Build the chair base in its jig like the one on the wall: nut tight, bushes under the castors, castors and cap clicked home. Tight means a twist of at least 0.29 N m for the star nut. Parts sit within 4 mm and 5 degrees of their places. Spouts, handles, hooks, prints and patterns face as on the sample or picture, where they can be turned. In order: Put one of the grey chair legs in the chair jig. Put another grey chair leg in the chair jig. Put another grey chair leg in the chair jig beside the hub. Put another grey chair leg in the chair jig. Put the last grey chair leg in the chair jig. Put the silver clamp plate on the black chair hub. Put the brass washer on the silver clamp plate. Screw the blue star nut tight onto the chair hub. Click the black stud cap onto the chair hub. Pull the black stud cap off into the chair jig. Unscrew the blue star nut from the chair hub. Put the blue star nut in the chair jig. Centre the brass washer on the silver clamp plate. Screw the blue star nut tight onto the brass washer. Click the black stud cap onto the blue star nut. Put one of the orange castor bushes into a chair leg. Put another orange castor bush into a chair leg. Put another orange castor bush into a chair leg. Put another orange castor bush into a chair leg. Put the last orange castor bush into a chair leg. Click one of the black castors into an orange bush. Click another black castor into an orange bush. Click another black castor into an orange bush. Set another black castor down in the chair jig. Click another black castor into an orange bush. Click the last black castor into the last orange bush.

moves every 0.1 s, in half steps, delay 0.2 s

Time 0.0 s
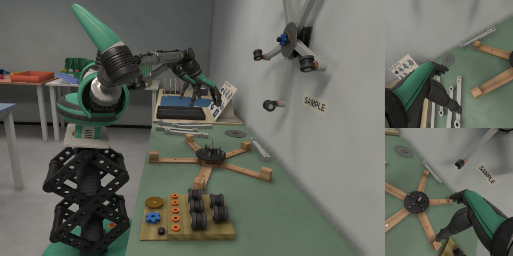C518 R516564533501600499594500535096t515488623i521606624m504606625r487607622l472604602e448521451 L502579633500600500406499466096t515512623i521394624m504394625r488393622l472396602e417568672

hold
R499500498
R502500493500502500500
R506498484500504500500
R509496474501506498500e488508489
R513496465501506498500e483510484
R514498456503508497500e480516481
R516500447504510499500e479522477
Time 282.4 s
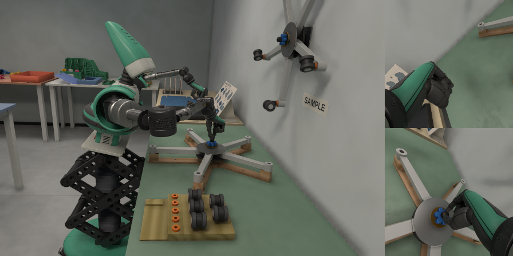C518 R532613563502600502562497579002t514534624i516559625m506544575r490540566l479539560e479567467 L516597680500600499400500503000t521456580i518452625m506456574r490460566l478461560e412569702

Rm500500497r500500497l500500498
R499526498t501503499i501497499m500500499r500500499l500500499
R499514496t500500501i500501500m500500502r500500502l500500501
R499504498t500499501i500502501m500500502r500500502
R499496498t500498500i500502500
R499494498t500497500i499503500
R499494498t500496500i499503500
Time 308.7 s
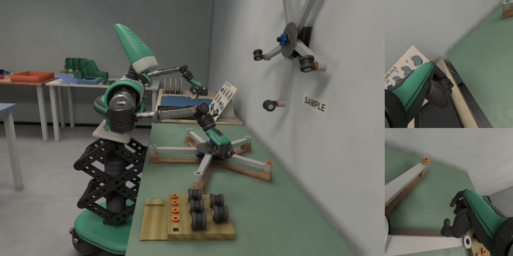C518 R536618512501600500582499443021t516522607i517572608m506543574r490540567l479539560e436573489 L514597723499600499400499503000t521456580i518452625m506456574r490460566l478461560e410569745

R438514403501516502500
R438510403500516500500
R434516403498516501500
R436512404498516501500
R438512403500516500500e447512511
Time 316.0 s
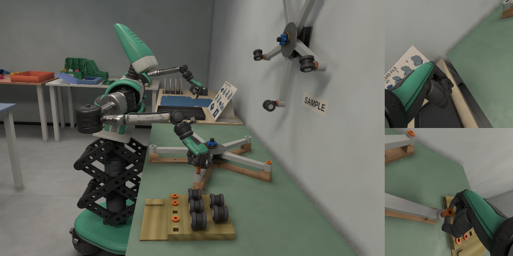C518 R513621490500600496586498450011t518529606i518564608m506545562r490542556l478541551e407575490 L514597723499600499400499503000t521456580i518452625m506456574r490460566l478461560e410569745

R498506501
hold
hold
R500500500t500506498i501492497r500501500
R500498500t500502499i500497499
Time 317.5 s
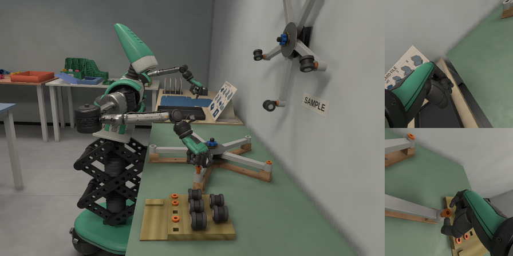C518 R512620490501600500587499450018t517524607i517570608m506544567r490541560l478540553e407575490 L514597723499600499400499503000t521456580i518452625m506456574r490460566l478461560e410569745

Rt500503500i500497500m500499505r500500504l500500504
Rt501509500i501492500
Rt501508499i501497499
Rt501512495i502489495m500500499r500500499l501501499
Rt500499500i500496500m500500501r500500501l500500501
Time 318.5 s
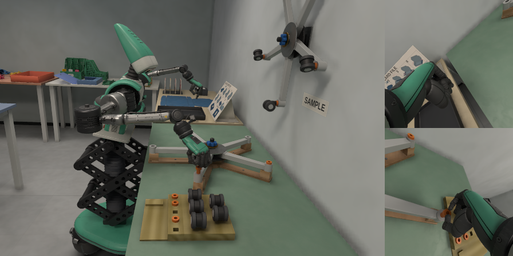C518 R513620490500600500587499450005t518532606i518560608m506543574r490541566l478539560e407575490 L514597723499600499400499503000t521456580i518452625m506456574r490460566l478461560e410569745

hold
Rm500500501r500500501l500500501
hold
hold
Ri500501500
R498506501
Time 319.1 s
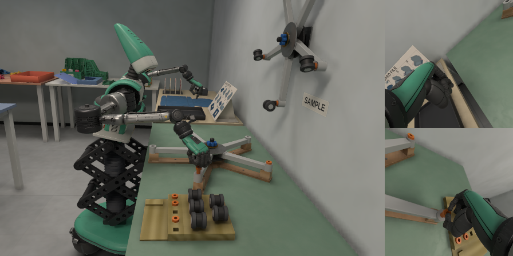C518 R513620490500600500587499450001t518535607i518558608m506544574r490540566l478539560e407575490 L514597723499600499400499503000t521456580i518452625m506456574r490460566l478461560e410569745

R498514501
R500520500
R499524498
R499530498i499501501
R499534498
R499534498t500498502i499502503
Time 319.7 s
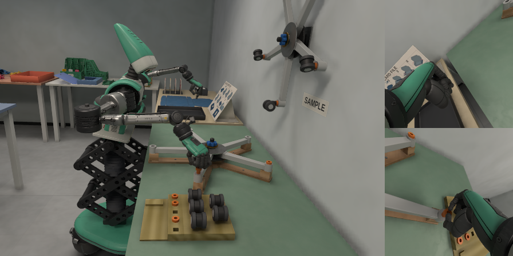C518 R513621490501600499587499450000t518536606i519558607m506544574r490540566l478539560e407575490 L513597723499600499400499503000t521456580i518452625m506456574r490460566l478461560e410569745

R499532498t500497502
R498526499t500496503i499503504
Ri499504504
Ri498505504
Rt499496504i498505505
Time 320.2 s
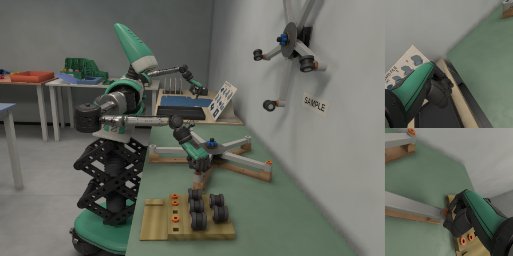C518 R513625490502600499587498450000t518536605i519557606m506544574r490540566l478539560e407575490 L513598723499600499400499503000t521456580i518452625m506456574r490460566l478461560e410569745

R498514499t500492504i498509505
R499502496t499485503i497516504
R497488490501502502500t499480502i496523502e496508501
R490474465500508500500t499481502i497521501
R480462437500514500500t499496499i499505499
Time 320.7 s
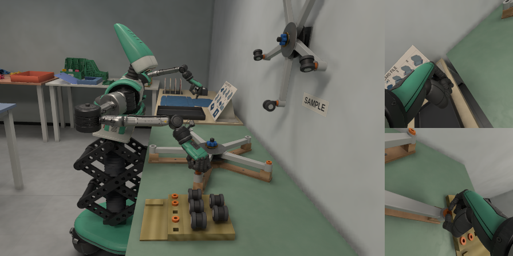C518 R512625490501600499587498450002t517534606i518559607m506544574r490540566l478539560e407575490 L513598724499600499400499503000t521456580i518452625m506456574r490460566l478461560e410569745

R469472415500520500500t500504498i501495498
R466492404500522500500i501492499
R466508397500524500500t501504499i501495499e481504506
R468514397500524500500t500502500e487506504
R468518399498524501500e490504503
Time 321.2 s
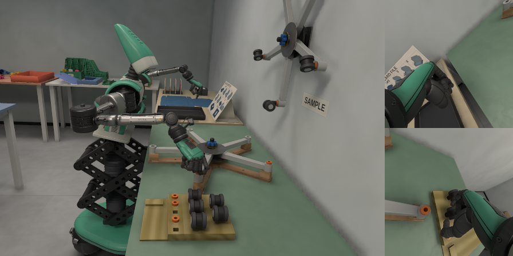C518 R507620474501600500579499439024t516520607i516574608m506544574r490540566l478539560e402576492 L514597723499600499400499503000t521456580i518452625m506456574r490460566l478461560e410569745

R466520399498524501500e498500501
R467522401500522500500e502500499
R468522405500522500500e508500498
R471524417498520501500e510504497
R478524433498516501500
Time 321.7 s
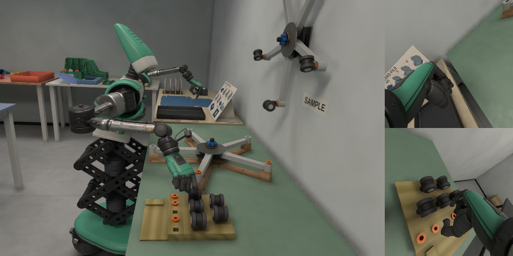C518 R498624448501600500565500424021t516522607i517572608m506544574r490540566l478539560e400576492 L514597723499600499400499503000t521456580i518452625m506456574r490460566l478461560e410569745

R488520458498510499500
R492518479
R496510493
hold
hold
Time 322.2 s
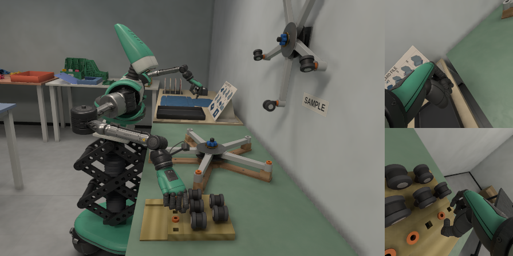C518 R493630434501600500556499417021t516522607i517572608m506544574r490540566l478539560e402577491 L514597723499600499400499503000t521456580i518452625m506456574r490460566l478461560e410569745

hold
hold
R501512502
R502528501501502502500
R502544501
R501548502
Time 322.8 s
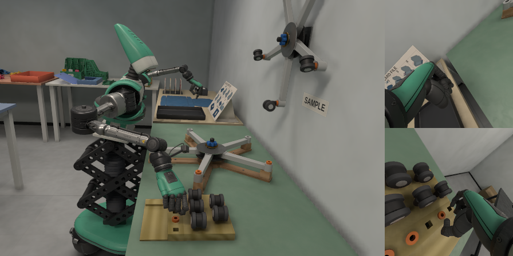C518 R493631434501600499556499417021t516522607i517572608m506544574r490540566l478539560e402577492 L514597723499600499400499503000t521456580i518452625m506456574r490460566l478461560e410569745

R498542501
R498528501
R500514500
hold
hold
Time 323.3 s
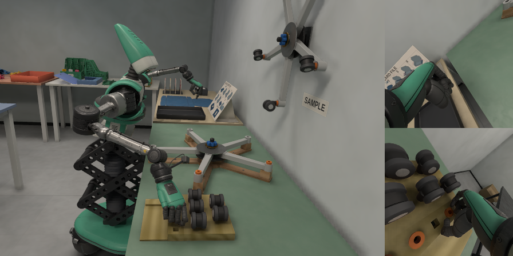C518 R493642434500600499555500417021t516522607i517572608m506544574r490540566l478539560e404577491 L514597723499600499400499503000t521456580i518452625m506456574r490460566l478461560e410569745

Rt500504500i500495501
hold
Rt501503500
Rt501502500i501495500
Rt501502500i501495500
Rt500502500i500495500
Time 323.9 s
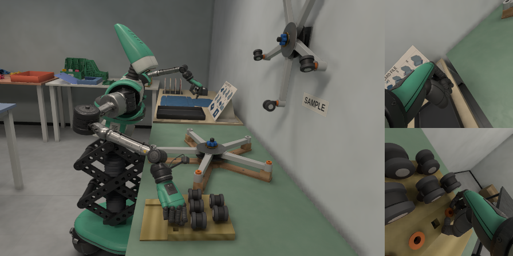C518 R493642434500600499555499417016t516525607i517568608m506544574r490540566l478539560e404577491 L514597723499600499400499503000t521456580i518452625m506456574r490460566l478461560e410569745

Rt500503500i499500500
Rt500499500i500499500
Rt500502499i500496499m500500499r500500499l500500499
Rt500506497i501492497m500500497r500500497l501500497
Rt501509496i502491496
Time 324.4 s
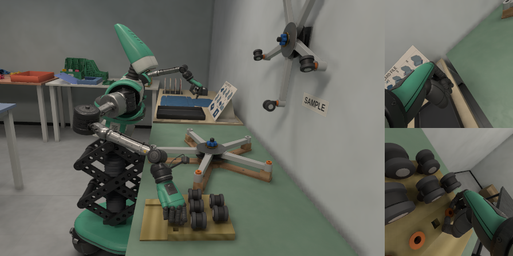C518 R493642434500600499555499417012t517527607i518565607m506544574r490540566l478539560e404577491 L514597723499600499400499503000t521456580i518452625m506456574r490460566l478461560e410569745

Rt501507497m500500497r500500497l501501497
Rt501509497i502490496m500500497r500500497l501500497
Rm500500497r500500497l500500498
Rm500500497r500500497l500500498
Rm500500497r500500497l500500498
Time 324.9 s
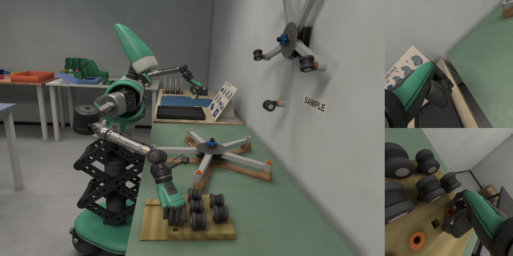C518 R493642434500600499555499417010t518529606i518564607m506544569r490540562l479539555e404577491 L514597723499600499400499503000t521456580i518452625m506456574r490460566l478461560e410569745

hold
Rm500500497r500501498l500501498
R500492500
R500478500
R500452500m500501498r499501499l500501499e492504502
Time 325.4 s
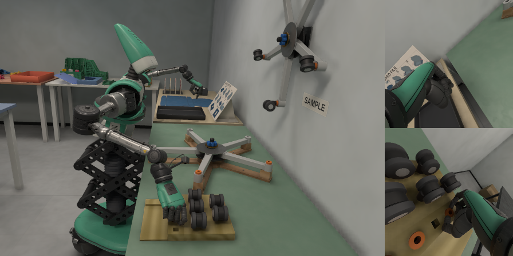C518 R493642434500600499555499417010t517529606i518564608m506544565r491540558l479540552e404577491 L514597723499600499400499503000t521456580i518452625m506456574r490460566l478461560e410569745

R500424500e492504502
R505406511500498500500
R515402529500494500500r500501499l500501499
R531418556500490500500
R545446581502486501500
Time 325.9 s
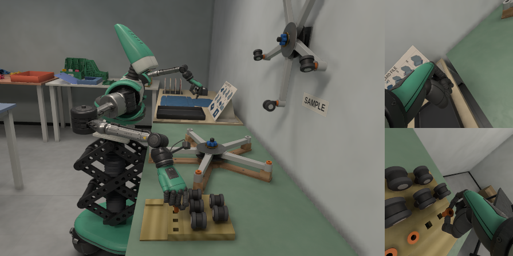C518 R494626435500600499556499417011t517529607i518564608m506545563r490542557l478541551e403577491 L514597723499600499400499503000t521456580i518452625m506456574r490460566l478461560e410569745

R554474599502482501500
R556490605500480500500e517500495
R556496605500480500500e526504495
R556498605500480500500e531500493
R556502606502480501500e541500492
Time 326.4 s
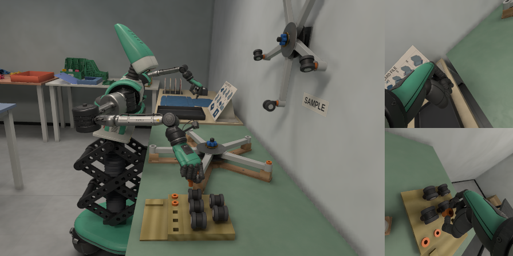C518 R506616457500600499567499426011t517529607i518564608m506545563r490542556l478542551e405575491 L514597723499600499400499503000t521456580i518452625m506456574r490460566l478461560e410569745

R558494606502480499500
R554502605502480499500
R556502606500480500500
R556500606500480500500
R556500606502480499500
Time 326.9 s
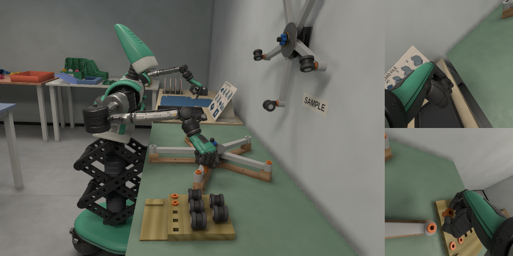C518 R519616481500600500578500437011t517529607i518564608m506545563r490542556l478542551e415574489 L514597723499600499400499503000t521456580i518452625m506456574r490460566l478461560e410569745

R556500605502480499500
R556500605502480499500
R556498606500480500500
R556500606500480500500
R556500605500480500500
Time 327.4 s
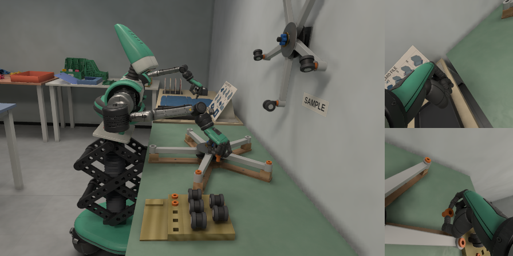C518 R535616511500600500588500453011t517529607i518564608m506545563r490542556l478542551e433573489 L514597723499600499400499503000t521456580i518452625m506456574r490460566l478461560e410569745

R554500605501480498500e581492528
R556498605501480498500e583486536
R556498605501480498500
R554500607500480500500
R554500607500480500500
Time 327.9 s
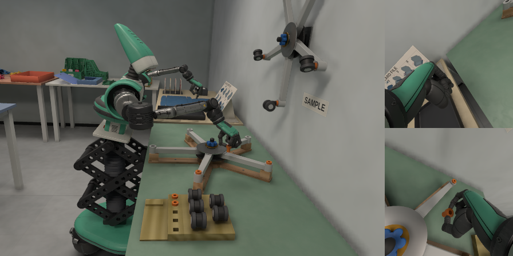C518 R549616535500600501595500468011t517529607i518564608m506545563r490542556l478542551e455571495 L514597723499600499400499503000t521456580i518452625m506456574r490460566l478461560e410569745

R556500606500480500500
R556500605501480498500e570494563
R554498605501480498500e568492570
R556498605501480498500e564494575
R556498605500480500500
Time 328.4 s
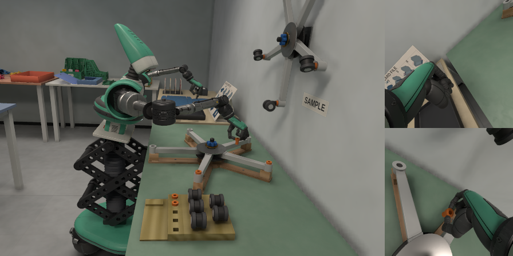C518 R565616565499600501599501487011t517529607i518564608m506545563r490542556l478542551e475570509 L514598723499600499400499503000t521456580i518452625m506456574r490460566l478461560e410569745

R556500605499480498500
R554502605499482498500
R556504605501482498500
R552506597502482499500
R546512586501484498500e527504598
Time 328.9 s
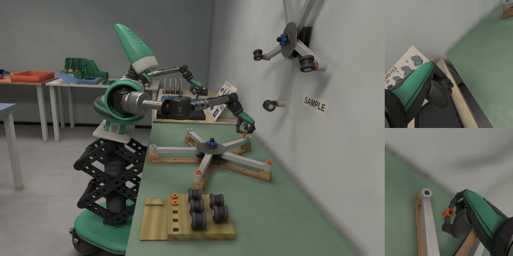C518 R579617592499600501600501504011t517529607i518564608m506545563r490542556l478542551e491570531 L514597723499600499400499503000t521456580i518452625m506456574r490460566l478461560e410569745

R533516563501490498500
R521516536501494498500
R510516512
hold
R501502498499500498500
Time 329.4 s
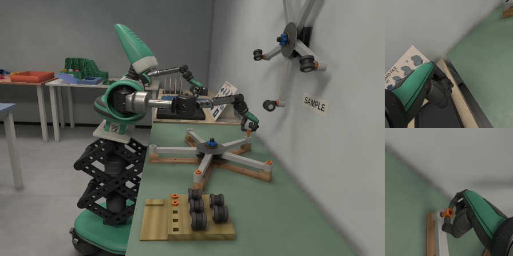C518 R588620609499600501599501515011t517529607i518564608m506545563r490542556l478542551e497572553 L514598723499600499400499503000t521456580i518452625m506456574r490460566l478461560e410569745

hold
hold
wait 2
R498500501498500499500
R497502503496500499500
R497502503494500500500
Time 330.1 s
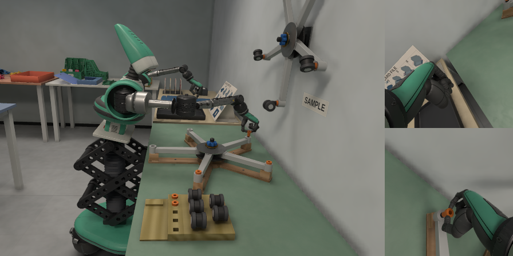C518 R589621609500600501599500515011t517529607i518564608m506545563r490542556l478542551e497573554 L514597723499600499400499503000t521456580i518452625m506456574r490460566l478461560e410569745

R499502502494500500500
R499504502
R500508500
R499512498
R499510498
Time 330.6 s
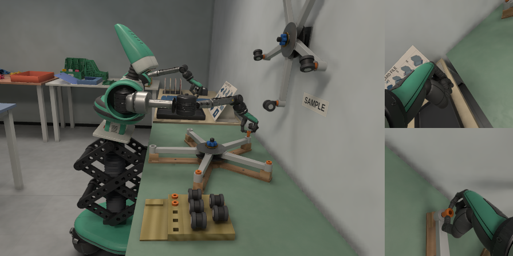C518 R588622609500600497599500515011t517529607i518564608m506545563r490542556l478542551e497572555 L514597723499600499400499503000t521456580i518452625m506456574r490460566l478461560e410569745

R498508501
hold
R499506498500500500500
hold
Rt501505499i501492497r500501500
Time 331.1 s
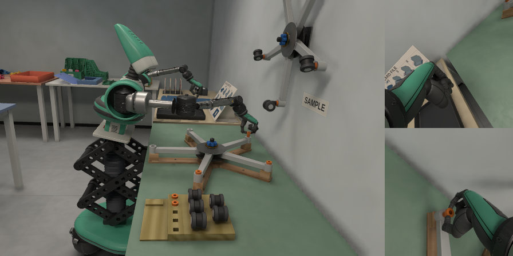C518 R588624609500600497599500515010t517529606i518564608m506545563r490542556l478542551e497573555 L514597723499600499400499503000t521456580i518452625m506456574r490460566l478461560e410569745

R500502500t500502500i500497499r500501500
R500500500t500499500i500501500r500499500
Rt500498500r500499500
Rt499498500i500502500
R499494498502500501500t499497500i500502500
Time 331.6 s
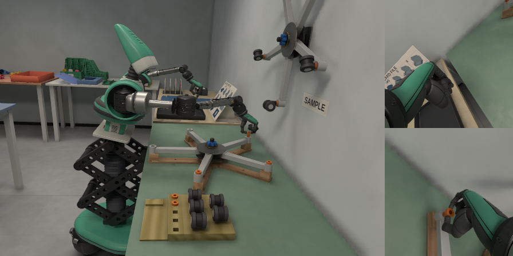C518 R588624609500600497599500515011t518529606i518565608m506545563r490543556l478542551e497573555 L514597723499600499400499503000t521456580i518452625m506456574r490460566l478461560e410569745

R499486496504500501500t499496500i499504500
R499482496506500500500t500497500i500503500
R499486498504500501500t500499500i500502500m500499504r500500503l500498503
R500492500502500501500i500501500m500499506r500499503l500499503
Rm500500506r500499507l501498506
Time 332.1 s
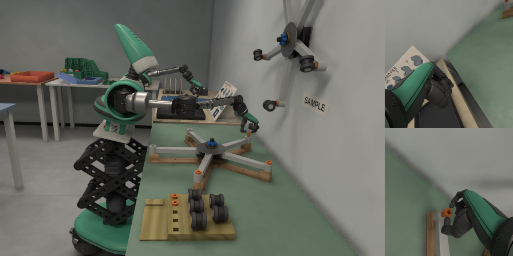C518 R588622609500600500599500515018t517524606i517569608m506545563r490542556l478542550e497573554 L514597723499600499400499503000t521456580i518452625m506456574r490460566l478461560e410569745

Ri499500500m500500506l501499503
Rm500500505
Rt500503500i500497500m500500505r500500503l500499504
Rt501508500i501492500
Rt501506500i501497499m500500501
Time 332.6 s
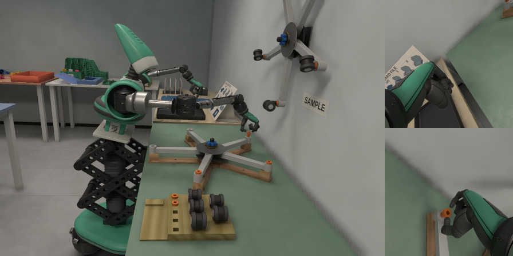C518 R588621609499600501599501515017t517524606i517570608m506544572r490541563l479540556e497572554 L514597723499600499400499503000t521456580i518452625m506456574r490460566l478461560e410569745

Rt501512495i502488494m500500498r500500499l500501499
Rt500499500i500496500m500499500r500500501l501500500
Rt500498501i500497502m500500501
Rt500498503
R498506499t500502501
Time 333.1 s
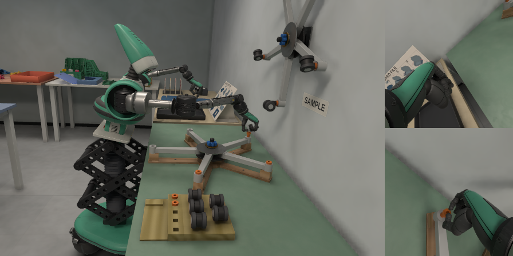C518 R588621609499600501599501515002t518535604i519560605m506544573r490541565l478539559e497572554 L514597723499600499400499503000t521456580i518452625m506456574r490460566l478461560e410569745

R498514499t500505498i501494497m500500499r500500499
R499522498t501515491i503485491m500500497r500500497l500500498
R500528500t501511494i502490495l501500497
R500530500t500505499i500497500m500500497r500500497
R500536500t500501501i499501502m500500497r500500497l501500497
